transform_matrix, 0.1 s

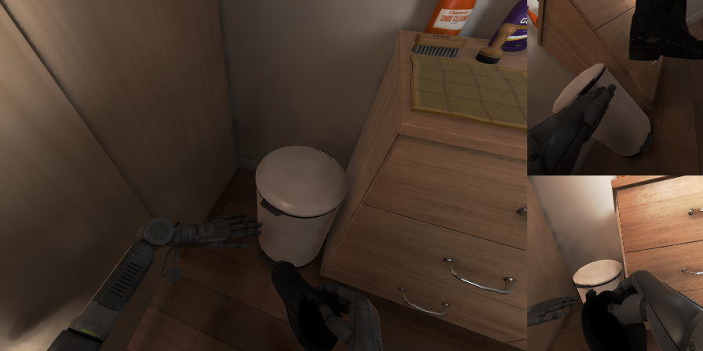R 465 -112 418, 61 49 -62, 74 -63 23, 0, tips 15 42 124, 21 55 125, 3 52 125, -13 48 121, -28 50 110. L 636 96 257, 10 -30 -95, -32 89 -32, 30, tips 55 -104 75, 27 -144 97, 4 -153 102, -17 -145 97, -39 -123 86. Base. Head 0 18. Camera 347 0 901, 66 0 -75, 0 -100 0
right matrix: 0.274 0.740 0.615 0.465 0.599 -0.631 0.492 -0.112 0.752 0.233 -0.617 0.418; gripper: 0.000; thumb: 0.015 0.042 0.124; index: 0.021 0.055 0.125; middle: 0.003 0.052 0.125; ring: -0.013 0.048 0.121; little: -0.028 0.050 0.110
left matrix: -0.943 -0.317 0.103 0.636 -0.333 0.894 -0.299 0.096 0.002 -0.316 -0.949 0.257; gripper: 0.030; thumb: 0.055 -0.104 0.075; index: 0.027 -0.144 0.097; middle: 0.004 -0.153 0.102; ring: -0.017 -0.145 0.097; little: -0.039 -0.123 0.086
base: 0.000 0.000 0.000
head: -0.002 0.314

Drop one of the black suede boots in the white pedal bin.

right matrix: 0.274 0.739 0.615 0.465 0.597 -0.632 0.494 -0.112 0.754 0.232 -0.615 0.419; thumb: 0.021 0.081 0.100; index: 0.019 0.034 0.114; middle: 0.005 0.041 0.119; ring: -0.012 0.046 0.120
left matrix: -0.946 -0.309 0.100 0.653 -0.325 0.897 -0.299 0.082 0.003 -0.316 -0.949 0.258; thumb: 0.056 -0.104 0.075; little: -0.039 -0.123 0.085
head: -0.002 0.313
